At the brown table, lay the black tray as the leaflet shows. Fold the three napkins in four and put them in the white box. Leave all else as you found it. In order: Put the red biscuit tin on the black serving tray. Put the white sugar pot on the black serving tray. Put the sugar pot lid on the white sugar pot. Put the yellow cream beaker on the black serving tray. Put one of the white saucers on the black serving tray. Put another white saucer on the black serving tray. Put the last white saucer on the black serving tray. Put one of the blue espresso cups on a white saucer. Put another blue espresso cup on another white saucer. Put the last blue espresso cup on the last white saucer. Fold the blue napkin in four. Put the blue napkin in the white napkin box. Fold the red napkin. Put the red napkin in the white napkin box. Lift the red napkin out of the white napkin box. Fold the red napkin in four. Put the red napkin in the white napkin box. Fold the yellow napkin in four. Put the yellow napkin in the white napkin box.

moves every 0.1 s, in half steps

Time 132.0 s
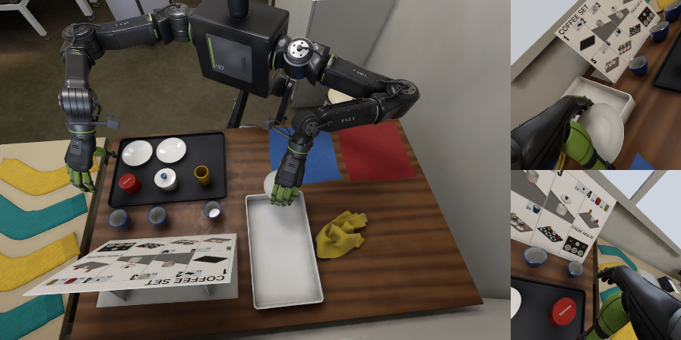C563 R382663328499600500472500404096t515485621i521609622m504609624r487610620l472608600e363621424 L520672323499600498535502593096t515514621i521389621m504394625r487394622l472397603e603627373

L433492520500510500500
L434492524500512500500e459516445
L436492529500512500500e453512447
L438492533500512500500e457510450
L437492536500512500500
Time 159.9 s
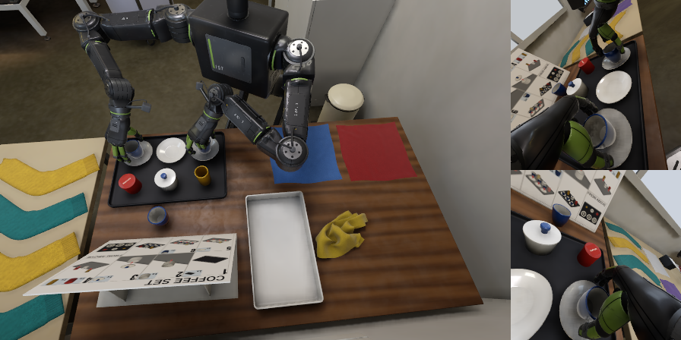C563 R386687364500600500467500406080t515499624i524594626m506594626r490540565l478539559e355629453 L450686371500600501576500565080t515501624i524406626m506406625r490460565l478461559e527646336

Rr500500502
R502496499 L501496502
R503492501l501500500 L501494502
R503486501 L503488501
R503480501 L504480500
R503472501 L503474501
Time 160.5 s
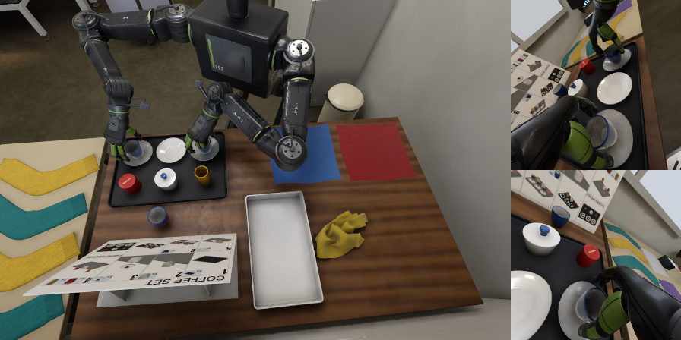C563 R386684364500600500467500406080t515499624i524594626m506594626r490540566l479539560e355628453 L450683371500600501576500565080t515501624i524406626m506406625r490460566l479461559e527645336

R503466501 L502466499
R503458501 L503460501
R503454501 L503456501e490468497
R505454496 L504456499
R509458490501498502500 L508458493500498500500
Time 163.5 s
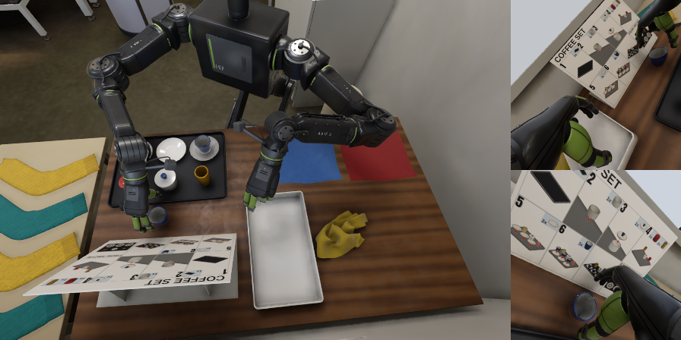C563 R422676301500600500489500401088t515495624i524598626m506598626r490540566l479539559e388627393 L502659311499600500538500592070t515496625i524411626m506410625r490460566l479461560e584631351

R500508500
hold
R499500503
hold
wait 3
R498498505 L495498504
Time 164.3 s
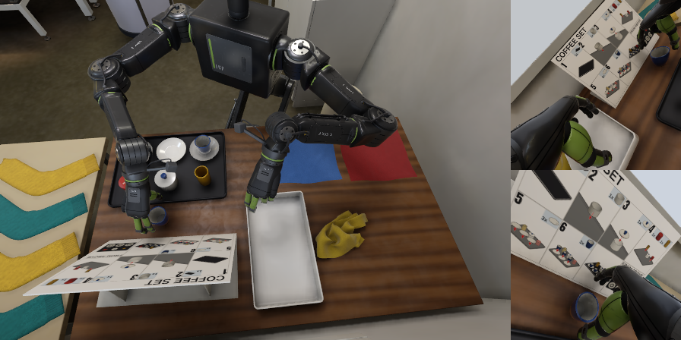C563 R422678300500600500489500401088t515495624i524598626m506598626r490540566l479539559e389628393 L502659311499600500538500593070t515496625i524411626m506410625r490460566l479461560e584631351

R496498506
hold
hold
hold
R501500502
R499504503t500501500i500501500
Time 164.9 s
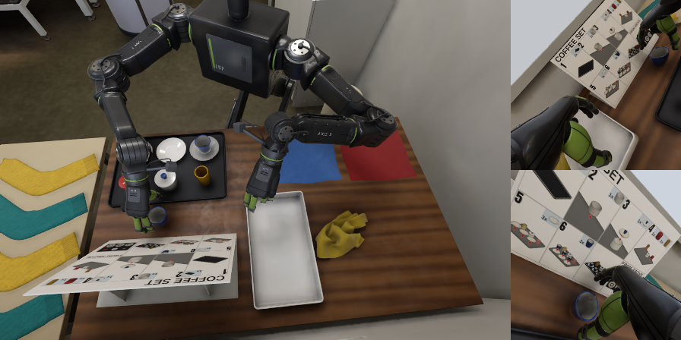C563 R421678301500600500489500401088t515495624i524598626m506598626r490540566l479539559e388628393 L502659311499600500538500593070t515496625i524411626m506410625r490460566l479461560e584631351

R499510503t500506501i500498500m500498500r500500499
R499516503t500503500r499500500
R498520501t500505501m500498500r500500499
R498522501t500500499i500498500m500498500r500500501
R499524503t500503500m500498500r501500500
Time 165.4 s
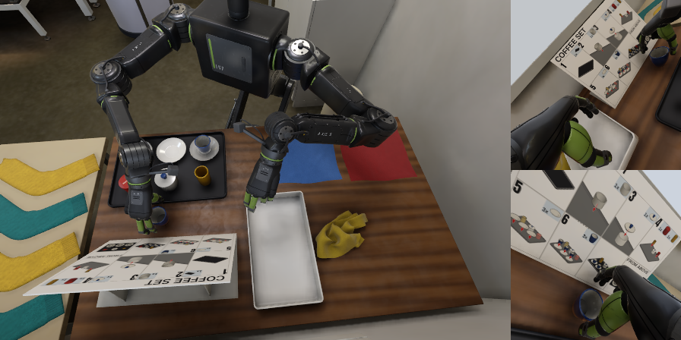C563 R421684301500600500489500401080t515500625i524595626m506595626r490540566l479539559e388630393 L502659311499600500538500593070t515496625i524411626m506410625r490460566l479461560e584631351

R501526504t500500499i500498500m500498500
R501522502t500504501i500498500m500497500r500500499
R499516503t500499500m500499500r499500500
R499512503
R499506503
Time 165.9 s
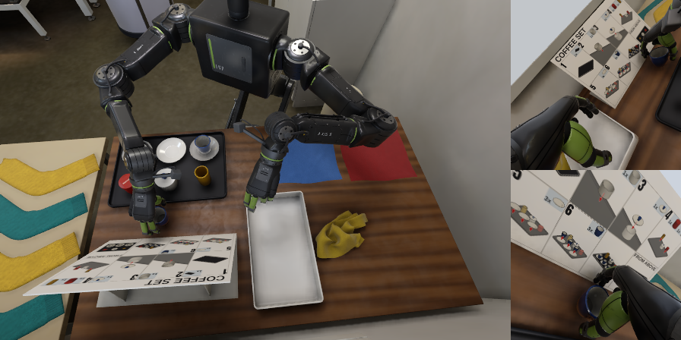C563 R421690301500600500489500401077t515501625i524593626m506593626r490540566l479539559e389633393 L502659311499600500538500593070t515496625i524411626m506410625r490460566l479461560e584631351

hold
hold
R499498503t500504500i500496500m500495500
hold
Rt500504500m500495500
Rt500504500i500496500m500495500
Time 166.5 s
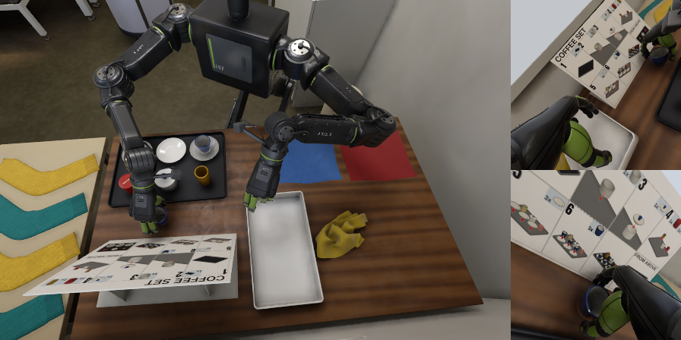C563 R421690301500600500489500401069t515504625i524589626m506588626r490540566l479539559e389633393 L502659311499600500538500593070t515496625i524411626m506410625r490460566l479461560e584631351

Rt500504500m500495500
Rt500504500i500496500m500495500
Rt500504500i500496500m500495500
Rt500504500i500496500m500495500
Rt500504500i500496500m500495500
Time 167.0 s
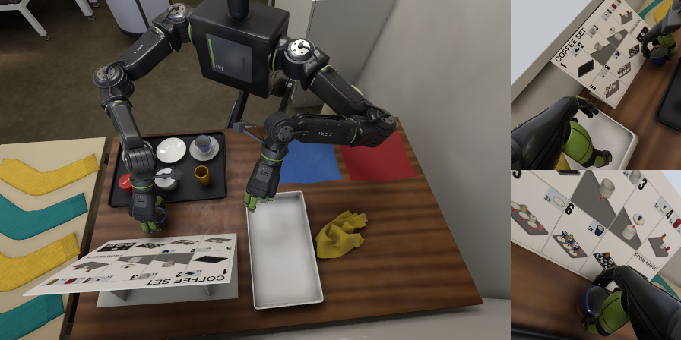C563 R421690301500600500489500401056t515511625i524583626m506580626r490540566l479539559e389633393 L502659311499600500538500593070t515496625i524411626m506410625r490460566l479461560e584631351

Rt500504500i500495500m500495500
Rt500504500i500495500m500495500
Rt500499500i500495500m500500499
Ri500494500
Ri500494500
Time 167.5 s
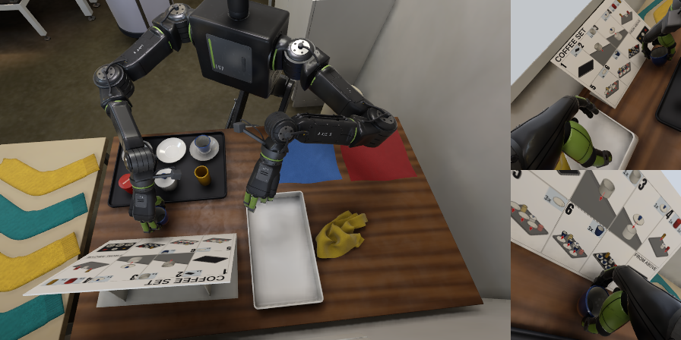C563 R421690301500600500489500401051t515510625i524575626m506578625r490540566l479539559e389633393 L502659311499600500538500593070t515496625i524411626m506410625r490460566l479461560e584631351

Ri500494500
Rt500507499i500498499m500498500
Rt501514499i499496499m500495500r500500497l500500498
Rt501519498i499493498m500493499
Rt501516498r500500497l501500497
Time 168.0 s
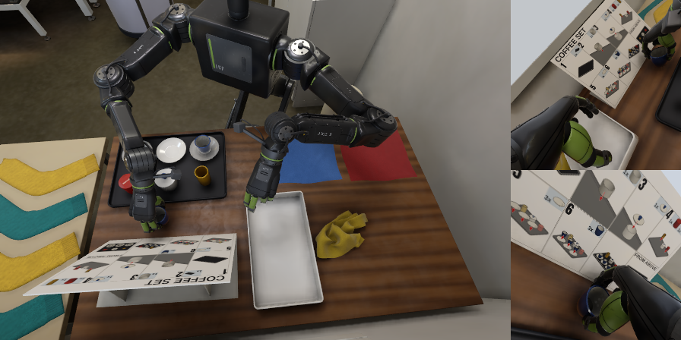C563 R421690301500600500489500401047t515513624i524574625m506577625r490540563l479539558e389633393 L502659311499600500538500593070t515496625i524411626m506410625r490460566l479461560e584631351

Rt501517498i499489498m500491498r500500497
Rl501501498
Rr500500497l500500498
hold
Ri499491498r500501497l500500498
R501494502
R501488502r500501498l500501498
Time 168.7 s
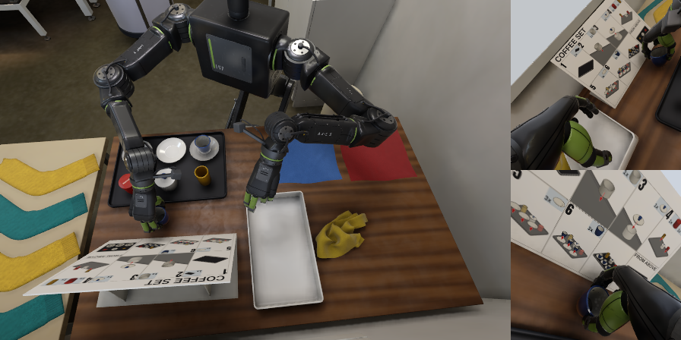C563 R421689301500600500489500401047t515513624i524573625m506576625r490541558l478540553e389633393 L502659311499600500538500593070t515496625i524411626m506410625r490460566l479461560e584631351

R499480503
R499474503
R499466503r500501499l500501499
R499460503
R499454503
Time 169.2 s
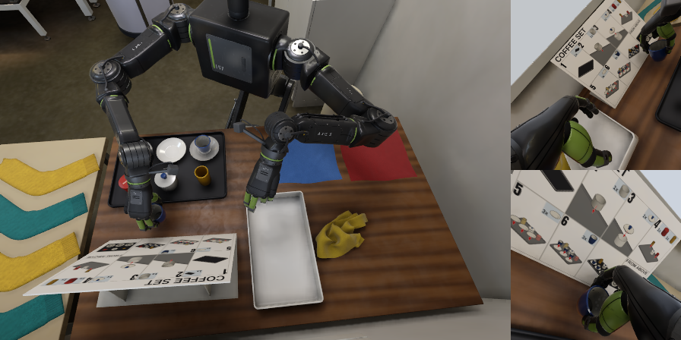C563 R421681301500600500489500401047t515513624i524573625m506576625r490542557l478541552e388630393 L502659311499600500538500593070t515496625i524411626m506410625r490460566l479461560e584631351

R500450504r500501499
R500448504
R498450507
R498454512
R497458520
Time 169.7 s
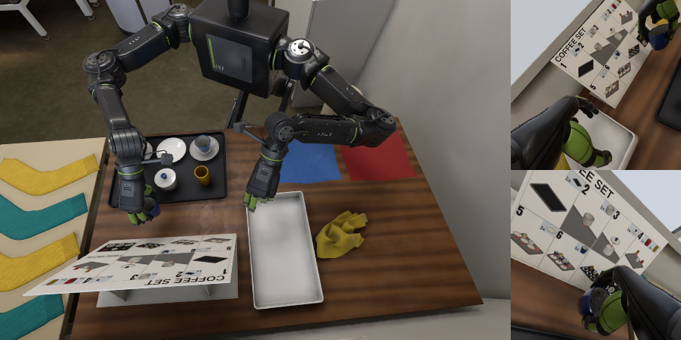C563 R421669302500600500489500401046t515513624i524572625m506576625r490542556l478541551e387623394 L502659311499600500538500593070t515496625i524411626m506410625r490460566l479461560e584631351

R497464531
R497470542
R495476553
R495480562
R495484569
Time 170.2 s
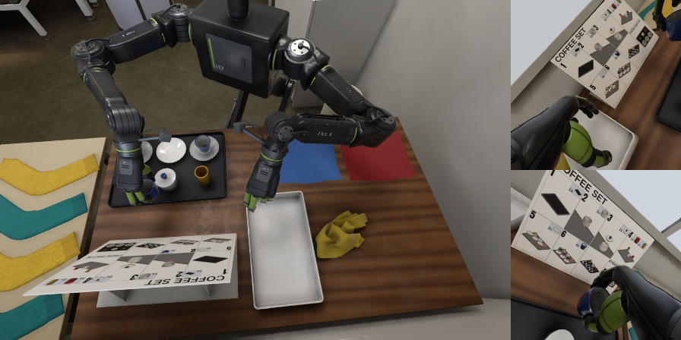C563 R420662315500600500489500401046t515513624i524572625m506576625r490542556l478541551e379619401 L502659311499600500538500593070t515496625i524411626m506410625r490460566l479461560e584631351

R496486571502498499500
R496490572502496499500
R496494572502494499500
R496500572500492500500
R496502572500490500500
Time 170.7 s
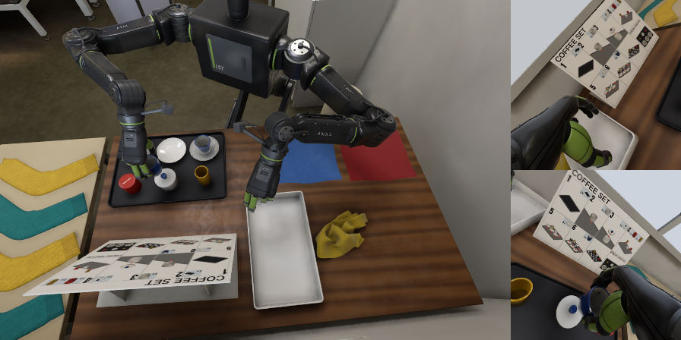C563 R419661335500600499494499400046t515513624i524572625m506576625r490542556l478541551e369618414 L502659311499600500538500593070t515496625i524411626m506410625r490460566l479461560e584631351

R496506572502488499500
R496508572502486499500
R498508572502484499500
R497510570502484499500
R497512568500484500500
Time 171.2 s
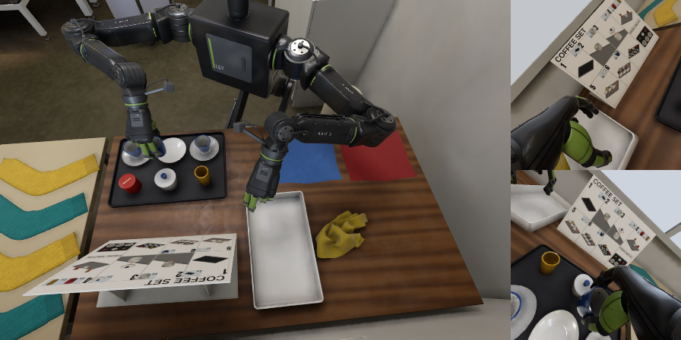C563 R419663354500600500508500400046t515513624i524572625m506576625r490542556l478541551e361621429 L502659311499600500538500593070t515496625i524411626m506410625r490460566l479461560e584631351

R498512565500486500500t501517498i499491499m500491498
R499514556502488499500
R499518546502490499500
R499522535500492500500
R500526526500494500500
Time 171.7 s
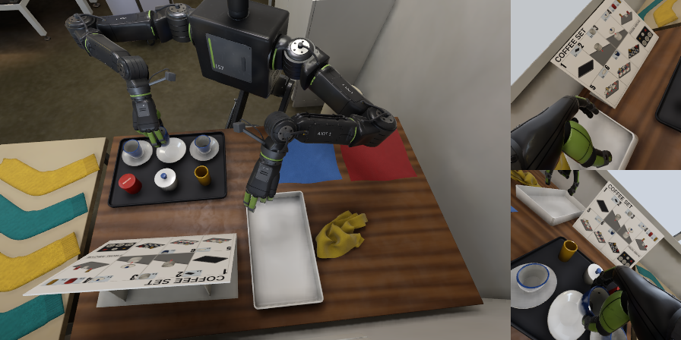C563 R418669367500600500518500402046t515513624i524572626m506576625r490542556l478541551e357624441 L502659311499600500538500593070t515496625i524411626m506410625r490460566l479461560e584631351

R500530515
R500532506
R499532503e502508499
R499532503 Le503492501
R501530502
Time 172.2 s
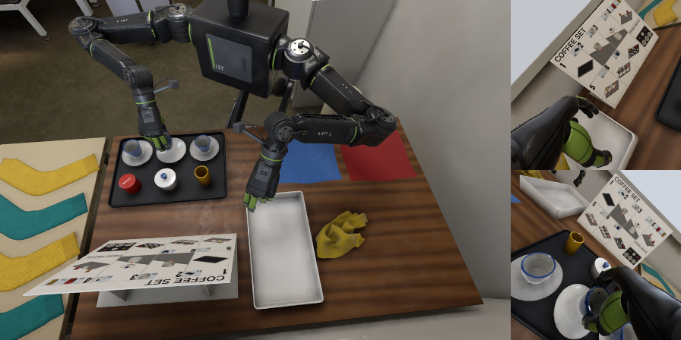C563 R418678368500600500518500402046t515513624i524572626m506576625r490542556l478541551e356627443 L502659311499600500538500593070t515496625i524411626m506410625r490460566l479461560e584631351

R501526502
R501522502
R501516502
R501510502
R501506502
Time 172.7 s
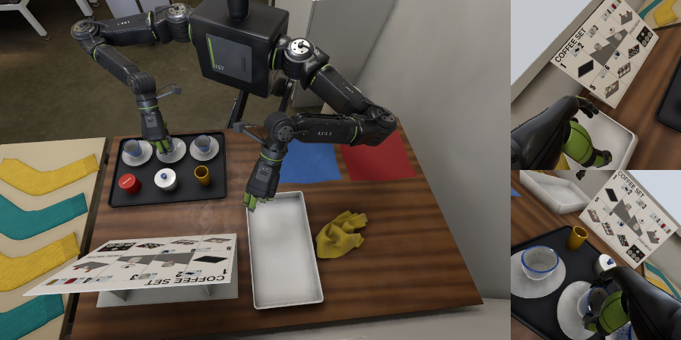C563 R418684368500600500519500402046t515513624i524572626m506576625r490542556l478541551e356630443 L502659311499600500538500593070t515496625i524411626m506410625r490460566l479461560e584630351

hold
hold
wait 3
R501500502
R501502502
R501504502
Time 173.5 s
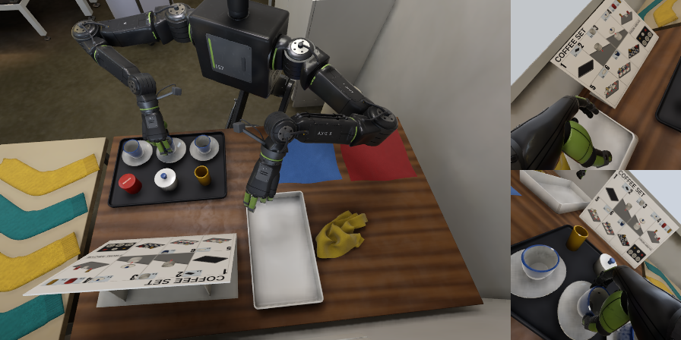C563 R418684368500600500519500402046t515513624i524572626m506576625r490542556l478541551e357631443 L502659311499600500538500593070t515496625i524411626m506410625r490460566l479461560e584630351

R501506502
R501506504
R501506504
R501504504
R501502502
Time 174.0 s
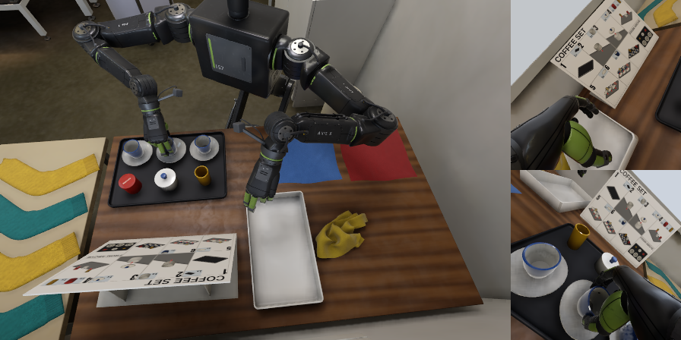C563 R419686368500600500518500402046t515513624i524572626m506576625r490542556l478541551e357632443 L502659311499600500538500593070t515496625i524411626m506410625r490460566l479461560e584630351

R501502502
R501500502
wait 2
Rt500509499i499496499m500495499
Rt499500500i500499500m500499500
Rt500498500i500502500m500502500
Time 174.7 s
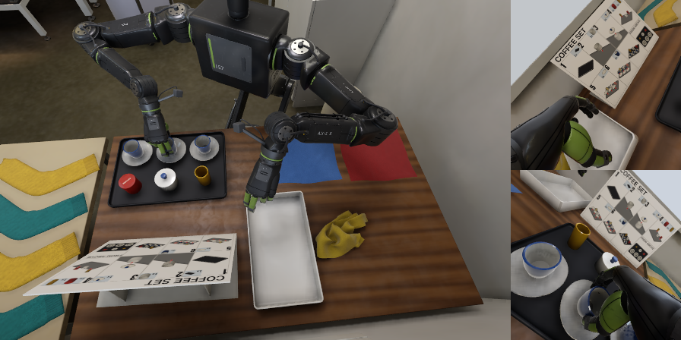C563 R419687368500600500519500402047t515512624i524572626m506576625r490542556l478541551e357632443 L502659311499600500538500593070t515496625i524411626m506410625r490460566l479461560e584630351

Rt500496500i500504500m500504500
Rt500491500i500516500m500511500r500499502l500500501
Rt500485500i500520500m500516500r500497503l501499504
Rt500492500m500512500r500499506l500499503
Rr500499504l501498505
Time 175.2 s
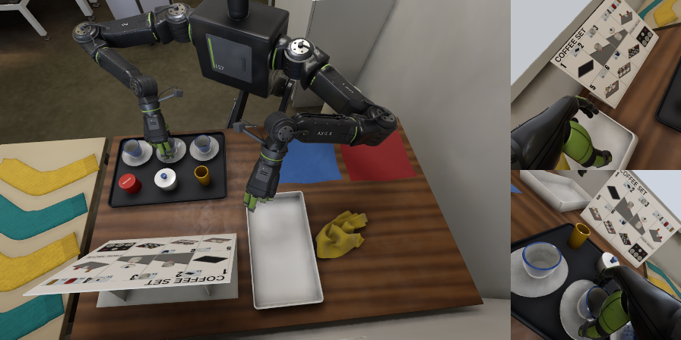C563 R419687368500600500519500402076t515499625i524591626m506590626r490540559l478541554e357632443 L502659311499600500538500593070t515496625i524411626m506410625r490460566l479461560e584630351

Rt500502500i499501500r500500503
Rr500500502l501499504
Rr500500502l500500502
Rr500500502
Rr500500502l500500501
R501496502r500500502
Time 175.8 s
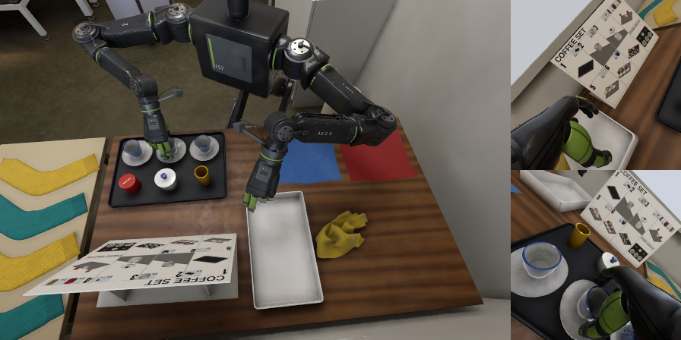C563 R419687368500600500518500402078t515500625i523593626m506593625r490540565l478539559e357632443 L502659311499600500538500593070t515496625i524411626m506410625r490460566l479461560e584630351

R501492502
R501486502
R501480502
R499472503
R499466503
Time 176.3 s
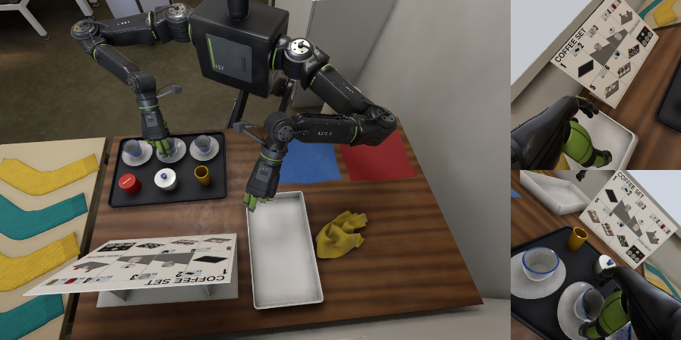C563 R419682368500600500518500402078t515500625i523593626m506593625r490540566l479539560e357630443 L502659311499600500538500593070t515496625i524411626m506410625r490460566l479461560e584630351

R501458502
R501454504
R502452499
R500454494500502500500
R498456484500506500500t500502500i500501500m500499500
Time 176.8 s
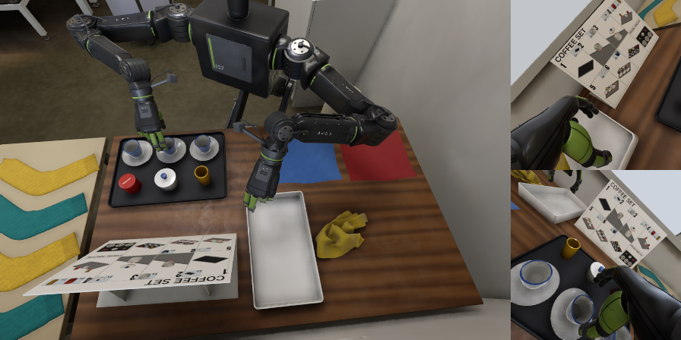C563 R419670367500600500517500401078t515500625i523594626m506593625r490540566l479539560e357625442 L502659311499600500538500593070t515496625i524411626m506410625r490460566l479461560e584630351

R494462474500508500500t500507501i500498500m500496500r500500499l500500499
R494466464500512500500t500501500i500501500m500499500r499500500l501500500
R492472454500516500500t500505500i500497500m500497500r500500499l500500499
R491476444500518500500t500498500i500501500m500499500r500500501l501500500e516480453
R490478435500522500500t500504500i500498500m500496500r500500499l500500499
